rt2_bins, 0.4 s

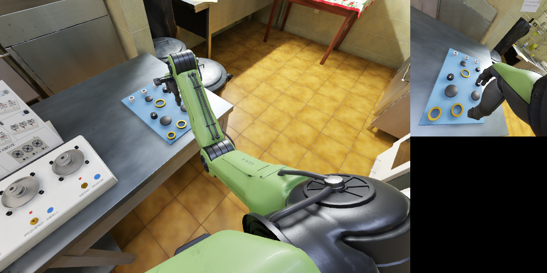R 657 -160 191, -1 0 -100, 100 -2 -1, 71, tips 15 4 124, 24 90 125, 7 90 125, -10 40 66. Base. Head -26 54. Camera 115 -33 672, 52 -25 -81, -44 -90 0

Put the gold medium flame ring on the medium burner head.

0 128 129 128 128 128 128 66 128 128 128 128 128 128 128 128 128 128 128 128 124 128 116 128 128
